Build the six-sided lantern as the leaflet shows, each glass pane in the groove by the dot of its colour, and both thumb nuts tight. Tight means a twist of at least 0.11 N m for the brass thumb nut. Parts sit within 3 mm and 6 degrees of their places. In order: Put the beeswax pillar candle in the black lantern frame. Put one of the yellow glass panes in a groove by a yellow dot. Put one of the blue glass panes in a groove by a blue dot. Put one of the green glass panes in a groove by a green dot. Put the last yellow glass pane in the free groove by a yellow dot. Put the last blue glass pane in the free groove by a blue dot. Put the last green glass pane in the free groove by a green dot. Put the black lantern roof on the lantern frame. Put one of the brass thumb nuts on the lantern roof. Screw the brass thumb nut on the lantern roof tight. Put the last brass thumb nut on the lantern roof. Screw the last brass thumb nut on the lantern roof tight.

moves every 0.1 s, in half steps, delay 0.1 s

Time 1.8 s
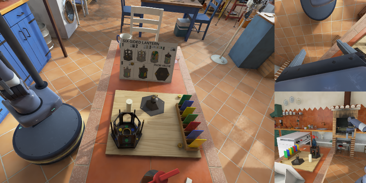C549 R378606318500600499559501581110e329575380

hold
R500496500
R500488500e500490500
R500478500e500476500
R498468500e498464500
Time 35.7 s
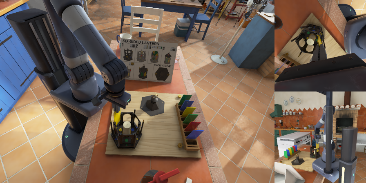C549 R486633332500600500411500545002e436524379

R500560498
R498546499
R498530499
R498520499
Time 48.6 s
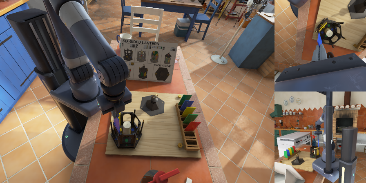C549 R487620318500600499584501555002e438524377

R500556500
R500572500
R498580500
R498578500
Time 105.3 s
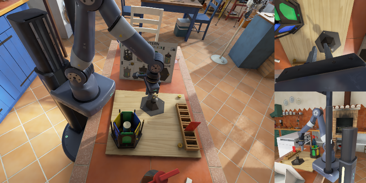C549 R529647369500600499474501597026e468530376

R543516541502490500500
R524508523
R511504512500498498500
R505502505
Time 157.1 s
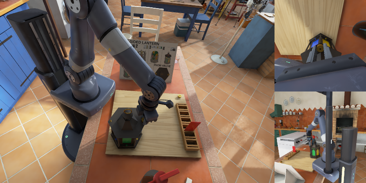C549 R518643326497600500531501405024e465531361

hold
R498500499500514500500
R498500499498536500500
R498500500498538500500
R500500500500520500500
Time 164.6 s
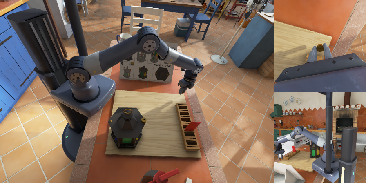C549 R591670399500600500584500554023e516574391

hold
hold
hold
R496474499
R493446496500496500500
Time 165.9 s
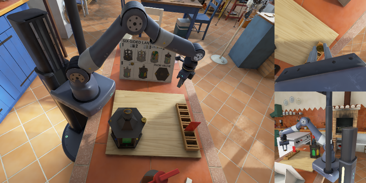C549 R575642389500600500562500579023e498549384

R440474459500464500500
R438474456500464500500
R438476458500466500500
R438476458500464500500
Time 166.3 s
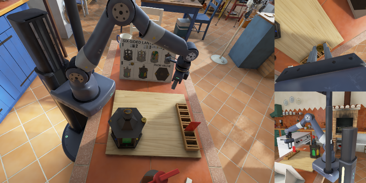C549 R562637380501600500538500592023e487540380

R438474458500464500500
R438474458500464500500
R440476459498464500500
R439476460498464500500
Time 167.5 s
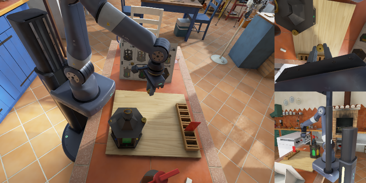C549 R523622353500600501458499591023e451525375

R440476457500464500500
R440476457500462500500
R440476457500462500500
R440476459498464500500
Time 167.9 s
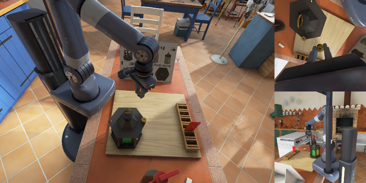C549 R510617345501600501435500576023e440524378

R440478457498464500500
R440480459500464500500
R440484457500464500500
R440492457498464500500
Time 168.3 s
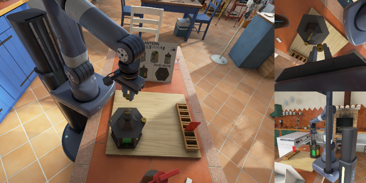C549 R496612336501600501417500555023e432524382

R440508459498464500500
R442528459500464500500
R453558466500472500500
R467580475498480500500
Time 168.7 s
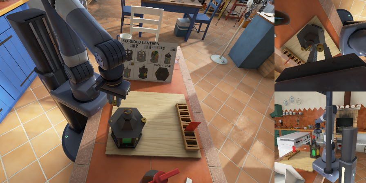C549 R483614327501600501405500531023e431524385

R483572488499488502500
R493550496
R500528500
R500514500
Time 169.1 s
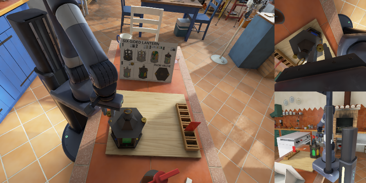C549 R479628324499600501402499521023e436524379

hold
R500500500
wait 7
R500502500
hold
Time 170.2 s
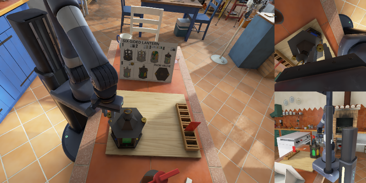C549 R479630324500600500402499522023e436524379

hold
hold
R500516500
R500534502
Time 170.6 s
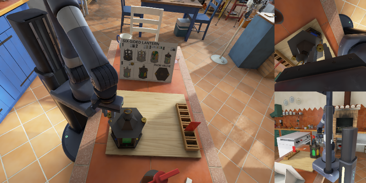C549 R479631324500600500402500521023e436524378

R500538502
R500532502
R499524502
R500516500
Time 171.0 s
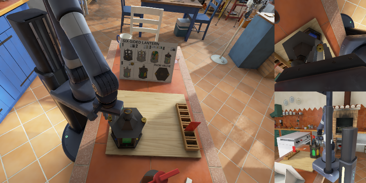C549 R479639325499600501402499521023e440524374

R500508500
hold
hold
hold
R500504498
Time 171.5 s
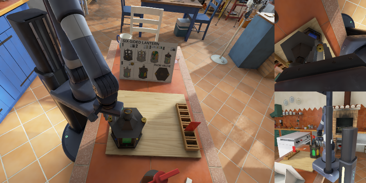C549 R479640325500600501402499521023e441524373

R500508498
R500508498
R500506498500500498500
R500506498499500496500
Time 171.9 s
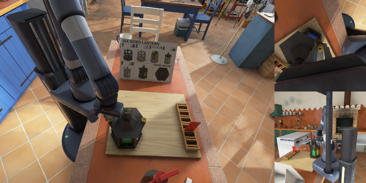C549 R479642325500600501402500521023e442524372

R500504498499508494500
R500500498499544494500
R500500498500584498500
R500500498502602500500
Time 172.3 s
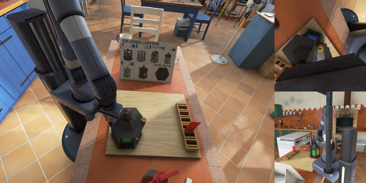C549 R479642325503600500410502543023e441524372

R500500498502606500500
R498500499502606500500
R498500499504606501500
R498500499504606501500
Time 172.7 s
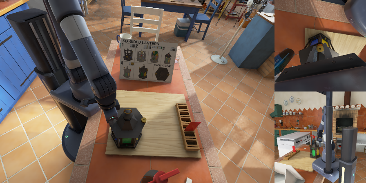C549 R479642325503600499466502594023e441524373

R498500499504608501500
R498500499504604501500
R498500500504606501500
R498500500504608501500
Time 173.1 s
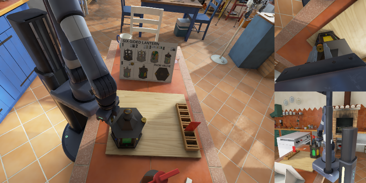C549 R479642325503600499543500590023e441524373

R498500500504608501500
R498500500506606501500
R498500500506604499500
R498500500504604499500
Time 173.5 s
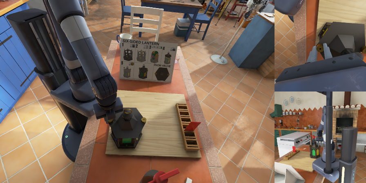C549 R479642325502600500595498531023e441524372

R498500500504604499500
R498500500504606501500
R500500500504604501500
R500500500504606501500
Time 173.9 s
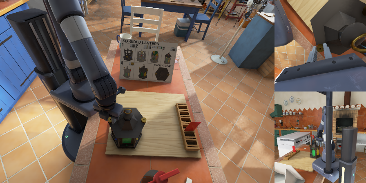C549 R479642325502600500589498455023e441524372

R500500500504604501500
R500500500502606501500
R500500500502606501500
R500498500504604501500
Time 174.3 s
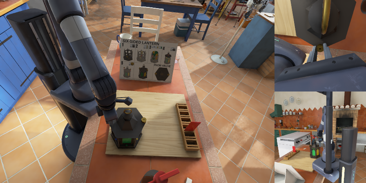C549 R479642325503600500531499405023e441524372

R500498500504604501500
R500498500504604501500
R500498500504600499500
R500498500504562499500
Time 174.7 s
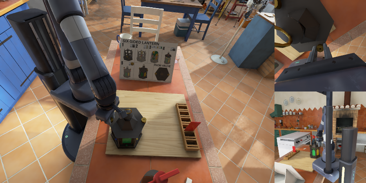C549 R479642325503600500455501411023e441524372

hold
hold
hold
R500500500502500500515
R500498500502500500508
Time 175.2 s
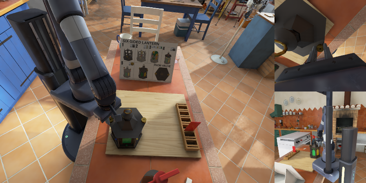C549 R479642325503600500439502420023e441524372

hold
R500500500
R500500500500476500500
R500500500498432499500
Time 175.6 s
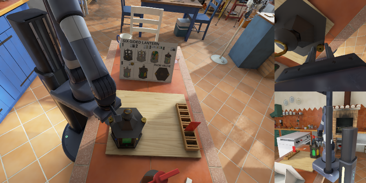C549 R479642325503600501439503421031e441524372

R498500500496400499500
R498500500496390499500
R500500500498390499500
R500500500498390499500
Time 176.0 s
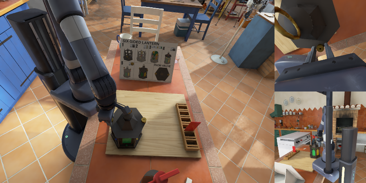C549 R479642325503600500499500400031e441524372

R500500498498390499500
R498500499496390499500
R498500500496392499500
R500498500498390499500
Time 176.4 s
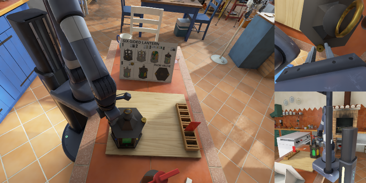C549 R479642325503600500572498431031e441524372

R500500500498390500500
R500500500496390501500
R500500500496390499500
R500500500498390499500
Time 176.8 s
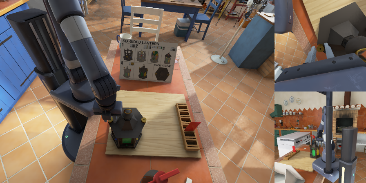C549 R479642325502600500600498506031e441524372

R500500500498392499500
R500498498498392499500
R500498498496390499500
R500500500496390499500
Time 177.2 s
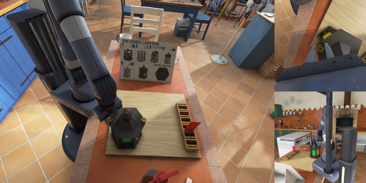C549 R479642325503600500563498577031e441524372

R500500500496388499500
R500500500498390499500
R498500500498392500500
R498500500496390501500
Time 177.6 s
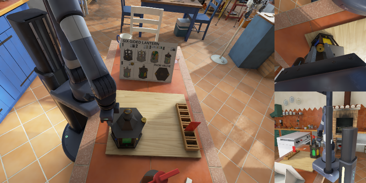C549 R479642325503600500486501599031e441524372

R500500500496392499500
R500500500498390499500
R500500498498392499500
R500500498496390499500
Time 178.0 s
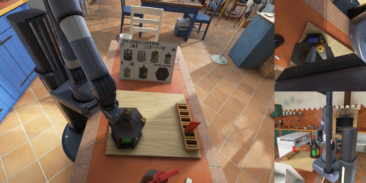C549 R479642325503600500418502558031e441524372

R500498500496392499500
R500498500498390499500
R500500500498416499500
R498500500498460500500
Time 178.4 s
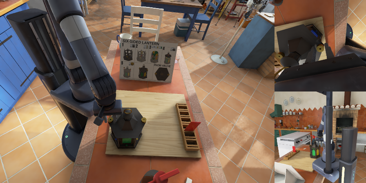C549 R479642325503600500402503479031e441524372

R498500500500490500500
R500500500
hold
R500500500500500500469
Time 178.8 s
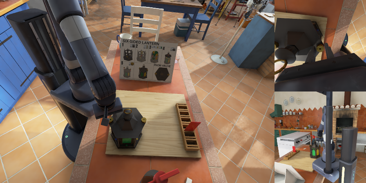C549 R479642325503600500408503461031e441524372

hold
hold
hold
R500498500500526500500
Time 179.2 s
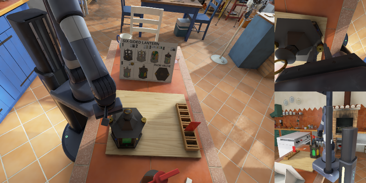C549 R479642325503600500408503461023e441524372

R500498500502570500500
R500498500504600501500
R500498500504606501500
R500498500504608499500
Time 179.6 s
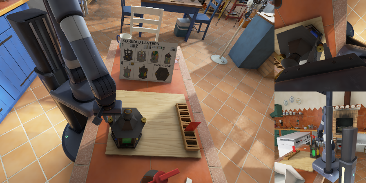C549 R479642325503600500400503504023e441524372

R500498498502610500500
R500498498504608501500
R500498500504608501500
R500498500504610501500
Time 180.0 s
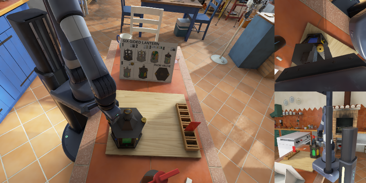C549 R479642325503600500435502576023e441524372

R500498500504608501500
R500498500504610501500
R498500500504610501500
R498500500504610501500
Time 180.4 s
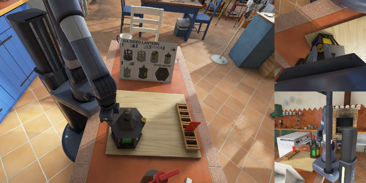C549 R479642325503600499511501599023e441524373

R498498500504610501500
R498498500506610501500
R498498500506610501500
R500498500504610499500
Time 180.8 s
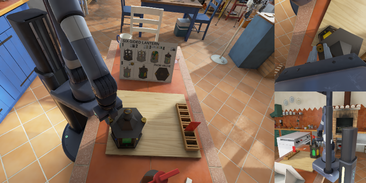C549 R479642325502600499580499560023e441524372

R500498500504608499500
R500498500504612499500
R500498500504612499500
R500498500504608499500
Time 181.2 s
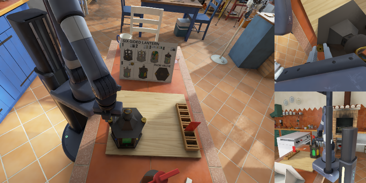C549 R479642325502600500598498481023e441524372

R500498500504608501500
R500498500504610501500
R500498500504610501500
R500498500504608501500
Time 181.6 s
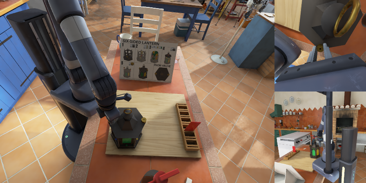C549 R479642325502600501553499415023e441524372

R500498500504610501500
R500498500504610501500
R500498500504610501500
R500498500504584501500
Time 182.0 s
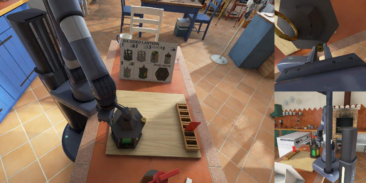C549 R479642325503600500474501404023e441524372

R500498500502542500500
hold
R500498500502500500500
hold
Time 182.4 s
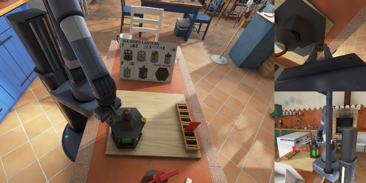C549 R479642325503600500439502421023e441524372

hold
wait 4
R500498500502500500515
R500498500502500500508
hold
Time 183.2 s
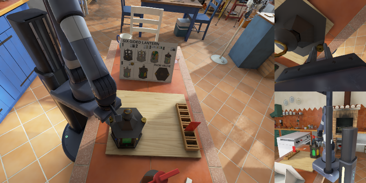C549 R479642325503600500439502420029e441524372

hold
R500500500500476498500
R500500500498432499500
R498500500498402499500
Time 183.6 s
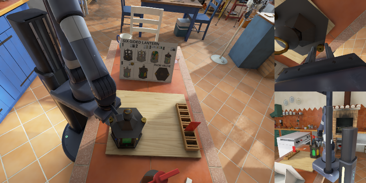C549 R479642325503600501452502413031e441524372

R498500500498394499500
R500500500496392499500
R500500500496390499500
R500500500498388499500
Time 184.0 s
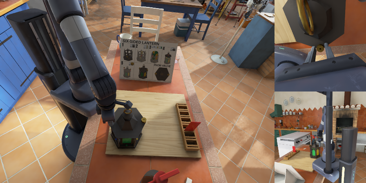C549 R479642325503600500529500404031e441524372

R498500499498390499500
R498500499496392499500
R500500500496392499500
R500498500496390501500
